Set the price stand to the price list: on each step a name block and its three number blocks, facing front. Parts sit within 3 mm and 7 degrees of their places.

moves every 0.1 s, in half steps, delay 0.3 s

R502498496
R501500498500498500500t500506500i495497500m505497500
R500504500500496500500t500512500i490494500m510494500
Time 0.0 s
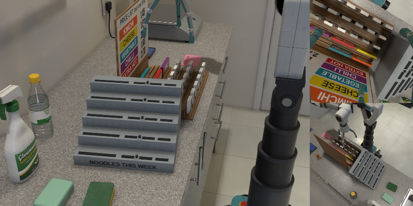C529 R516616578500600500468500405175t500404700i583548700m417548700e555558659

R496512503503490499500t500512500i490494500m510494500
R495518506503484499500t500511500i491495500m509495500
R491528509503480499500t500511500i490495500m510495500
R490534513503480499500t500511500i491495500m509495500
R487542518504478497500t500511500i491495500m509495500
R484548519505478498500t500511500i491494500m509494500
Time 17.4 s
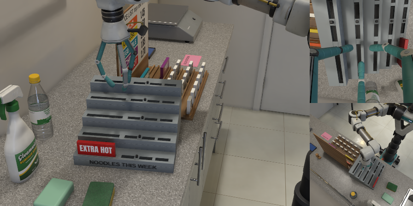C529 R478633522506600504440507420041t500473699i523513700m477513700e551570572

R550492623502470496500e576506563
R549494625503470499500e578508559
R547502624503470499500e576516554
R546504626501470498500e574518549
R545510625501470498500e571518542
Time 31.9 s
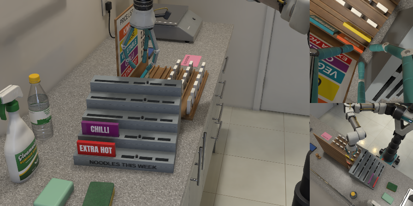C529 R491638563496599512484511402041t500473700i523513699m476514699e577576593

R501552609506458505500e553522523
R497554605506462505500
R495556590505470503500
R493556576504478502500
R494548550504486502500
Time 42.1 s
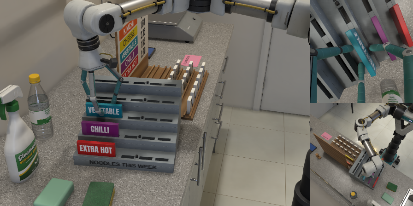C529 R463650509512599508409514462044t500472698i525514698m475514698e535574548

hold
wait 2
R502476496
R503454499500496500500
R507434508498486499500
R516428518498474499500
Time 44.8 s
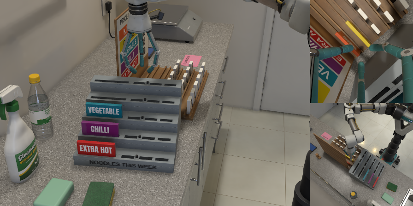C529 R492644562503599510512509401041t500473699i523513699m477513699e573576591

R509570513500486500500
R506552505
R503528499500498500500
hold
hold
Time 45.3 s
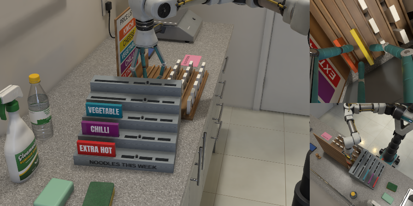C529 R495659566502600509525508404041t500473699i523513699m477513699e578582594

R502498496
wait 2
R502518496
R502538496
R501546498
R501540498
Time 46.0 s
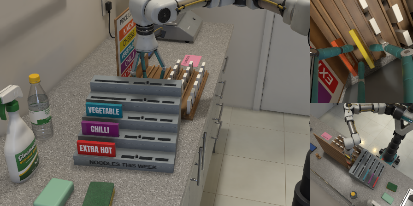C529 R495660566503600509526508404041t500473699i523513699m477513699e578583594

R501522498
hold
hold
R502498496
hold
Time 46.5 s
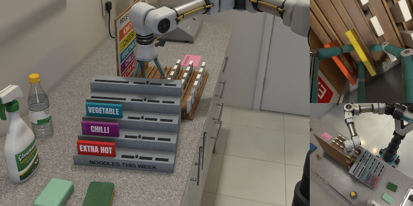C529 R495668566503600509526508404041t500473699i523513699m477513699e577586594

hold
Rt500511500i489494500m510495500
hold
Ri491495500m508496500
hold
Rt500501500i497498500
Rt500502500i496498500m502499500
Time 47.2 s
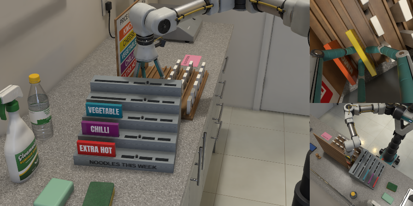C529 R495668566503600509525508404020t500484700i513508700m486508700e578586594

Ri494497499m503498499
Rt500503500i494497498
Rt500503499i493496497m504498499
Ri493496496m504499499
Rt500503498m504500499
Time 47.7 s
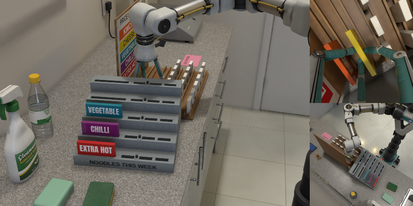C529 R495668566503600509525508404017t500485700i512507700m486507699e578586594

Ri493495496m503502499
hold
hold
R501476498
R501450498502502501500
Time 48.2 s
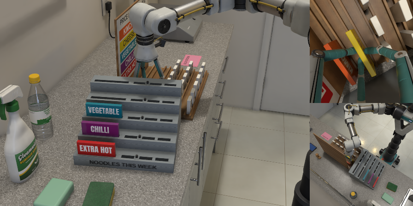C529 R495668566503600509526508404016t500485699i512507699m487507699e578586594

R500414496502508501500
R499392493500514500500e498456499
R495380487498526499500
R492378483497536501500
R489388477497542501500
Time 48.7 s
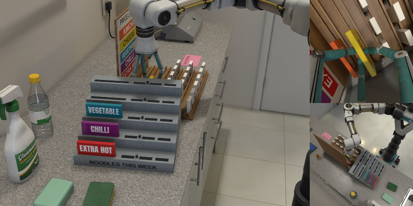C529 R494657566502600509522509403016t500485699i512507699m487507699e578582594

R484396473497546501500e478454481
R480410464497546501500
R474418457497546501500
R470432451497546501500
R468442447497548501500
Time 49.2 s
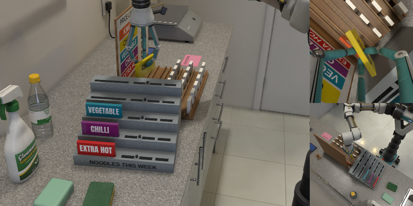C529 R491634562504600506491507401016t500485699i512507699m487507699e573571591

R466456442499548502500
R461466437499548502500
R461476433499546502500
R459486432497546501500e455486459
R459496432496546503500e459488461
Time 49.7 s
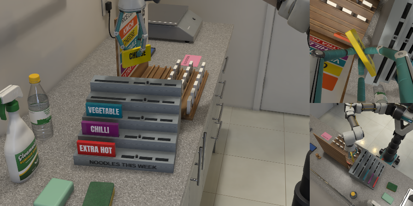C529 R484622550505600503457505410016t500485699i512507699m487507699e564565583

R459504432496546503500
R460512435498546504500
R461518437498548504500
R466526442498546504500
R468530445496544503500
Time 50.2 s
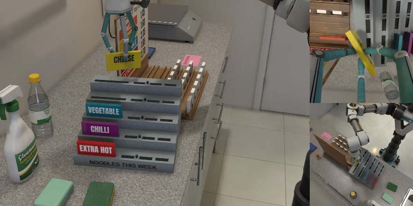C529 R474622536504600500429503430016t500485699i512507699m487507699e554563573

R469542448496538503500
R471550453497532501500
R481552465499520502500e478518481
R490540480e490516493
R500524491
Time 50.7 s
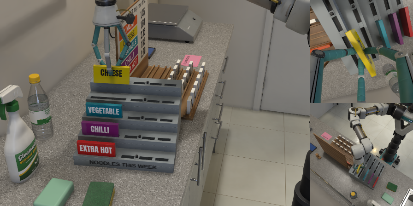C529 R467630524503600497410501456016t500485699i512507699m487507699e547566567

hold
hold
R502498496500500500500
R502496496
hold
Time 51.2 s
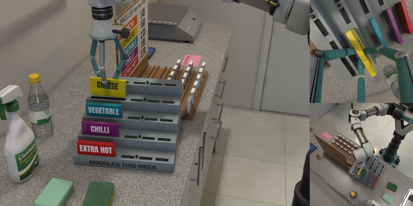C529 R465636522502600497409500459016t500485699i512507699m487507699e546568566

R502498496502502501500
R502502496505502503500
R500506496507502503500
R500508496
R502508496
R501508498
R504506497
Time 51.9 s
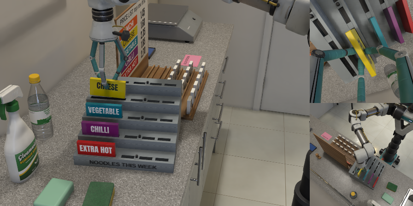C529 R465637522500600500408500460016t500485699i512507699m487507699e546568565

R505504498
R506504496
R504506497501500498500
R500508496500500496500
R497510496499500493500
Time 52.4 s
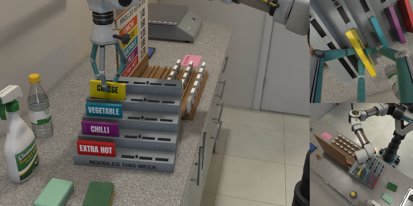C529 R465639522500600500408500461016t500485699i512507699m487507699e546569566

R496512498499500493500
R498510499
R499506497500500496500
R502502496501500498500
hold
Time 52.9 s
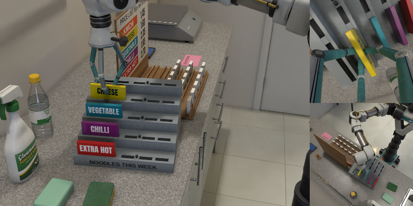C529 R465642522504600499408504461016t500485699i512507699m487507699e544571564

hold
hold
R501498498t500488500i511506500m489506500
Rt500489500i510505499m490505499
Rt500489499i510506499m491505498
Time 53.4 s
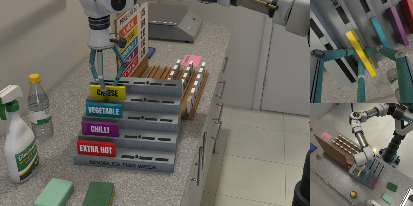C529 R465642522505600500408505461016t500485699i512507699m487507699e544571563

Rt500496500i506504500m495503500
Rt500499501i502501501m499501501
Ri500500502
Rt500501501m502499501
hold
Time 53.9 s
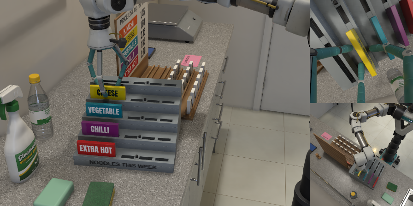C529 R465642522505600500408505461043t500472699i524514698m475514699e544571563

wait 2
R502476496
R503456499500498500500
R506438505502488501500
R512436512504476502500e509470504
R517444521504466502500e515472511
R520458527506458501500
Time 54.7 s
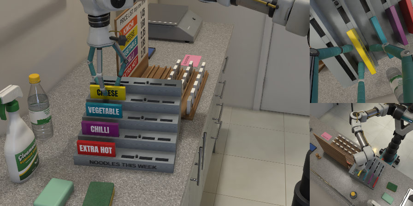C529 R465638522505600500409505460041t500473700i523514700m477513700e544569563

R527474533506456501500
R530484539506454501500
R536492546505454503500
R540500550506454501500
R543508554506456501500
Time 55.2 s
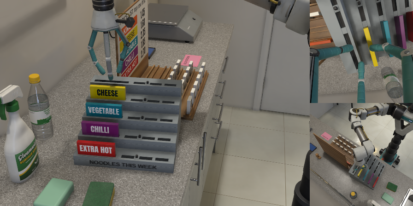C529 R468629528503600504423505437041t500473700i523514700m477513700e549565568

R544516556506456501500e548510552
R543522558506454501500
R542528562505454503500
R540534561505454503500
R537538562506454501500
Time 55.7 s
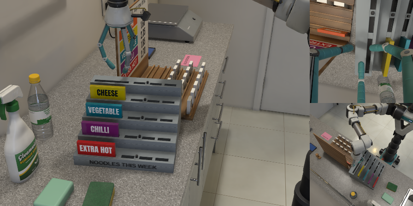C529 R477630541500600509448508415041t500473700i523514700m477513700e559566579

R532540559508454502500
R524542556508454502500
R519546553506454501500
R512546550505454503500e544524530
R505548545505454503500
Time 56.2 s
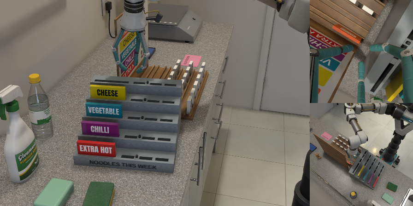C529 R484638555494599513481511403041t500473700i523514700m477513700e570572589

R498550541505458503500
R489556537505462503500
R485562533505470503500
R487558523504480502500
R490546511
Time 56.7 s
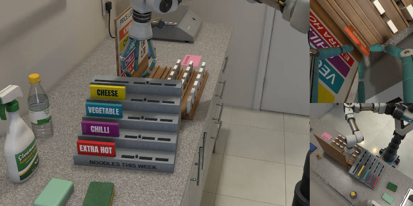C529 R485649566488598514514515402041t500473700i523514700m477513700e577578594

R496524500
R499510497
hold
hold
hold
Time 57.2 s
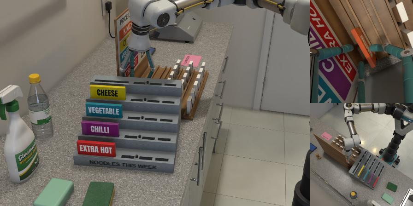C529 R482660570486598514525517405041t500473700i523514700m477513700e577582594

R502516496
R501534498
R503544499
R503538499e502510501
R502524496e500506500
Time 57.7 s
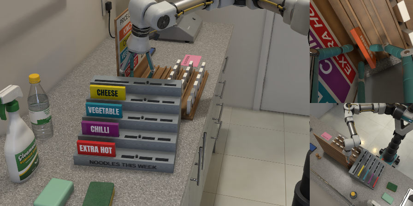C529 R482663570486598514525517405041t500473700i523514700m477513700e577583594

hold
hold
hold
hold
Rt500511500i489493500m510495500
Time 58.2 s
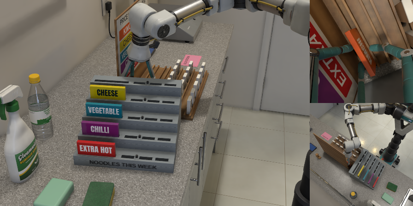C529 R482668570486598514525517405041t500473700i523514700m477513700e577585594

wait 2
Ri497498500
Rt500502500i497498500m502499500
Rt500503499i495497499m502498499
Ri493497498m503498499
Rt500503499i492496497m504498499
Rt500503499m504499499
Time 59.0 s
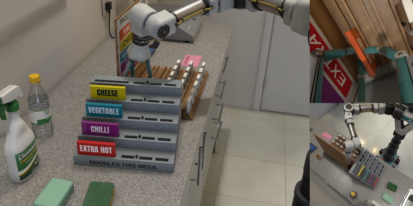C529 R482668570486598514525517405019t500484700i513507700m486508700e577585594

Ri492495496m503500499
Ri491494496m503502500
hold
hold
R504476497
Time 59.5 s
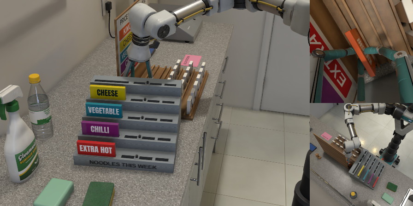C529 R482668570486598514525517405016t500485699i512507699m487507699e577585594

R504450497500502500500
R512418493500510500500
R524396487498518499500
R535390477498530499500
R542394471497538501500e514454502
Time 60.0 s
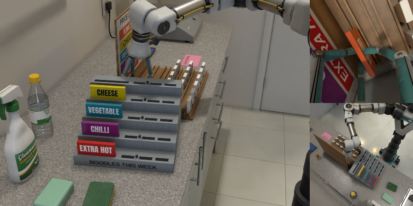C529 R483662570486598514523517404016t500485699i512507699m487507700e578582594

R546404464497544501500
R546408460496546500500
R544416454496548498500
R539422450496548498500
R530432446496548498500
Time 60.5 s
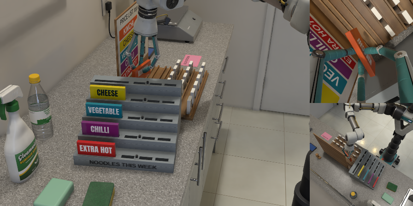C529 R491640564489598515496515401016t500485699i512507699m487507700e581573595

R519438445496546500500
R507446443496546500500
R495452445496546500500
R481460447496548500500
R471468449496548500500e453472464
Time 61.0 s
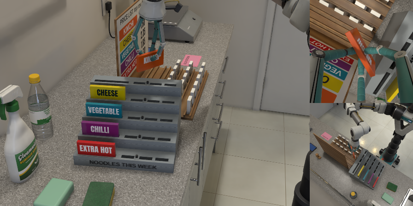C529 R497626553494599515462512408016t500485699i512507699m487507700e577566592

R459478452496546500500
R450484456496546500500
R442492459496546500500
R435498465497546501500
R428504470496544503500
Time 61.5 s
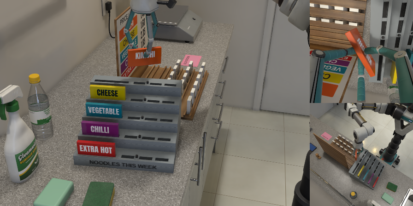C529 R489619542500599512430509430016t500485699i512507699m487507700e566561583

R424512473496542503500
R422522478496536503500
R424532484499528502500e449516449
R443536489499518502500e463514462
R469532492
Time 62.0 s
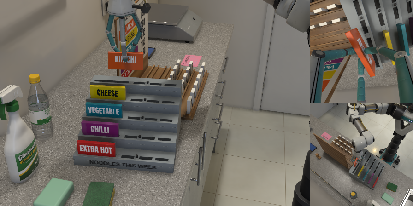C529 R475621536503600509412507453016t500485699i512507699m487507700e553561572

R491522496
hold
hold
hold
hold
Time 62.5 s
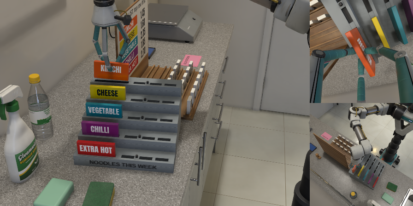C529 R467628535504600508409507460016t500485699i512507699m487507700e548563567

R502496496504500500500
R500496496509500500500
R499498493509502500500
hold
R502502496
R504504497
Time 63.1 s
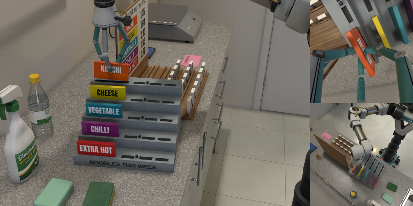C529 R467628535503599512409508460016t500485699i512507699m487507700e548563566

R504508497
R502508496
R504506497
hold
R504502497501500498500
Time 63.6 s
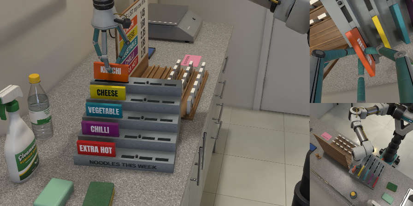C529 R467629535504599513408508461016t500485699i512507699m487507700e547564566

R502506496
R500510496501500494500
R497512496499500493500
R496510498499500493500
R499510497
